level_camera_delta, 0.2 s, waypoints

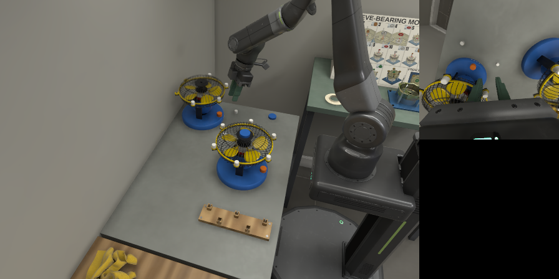R 82 691 970, -26 96 -8, 30 0 -95, 29. Base. Camera 862, -1 69 72, 100 2 0

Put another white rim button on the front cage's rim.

R502547471496495510501 B500500500
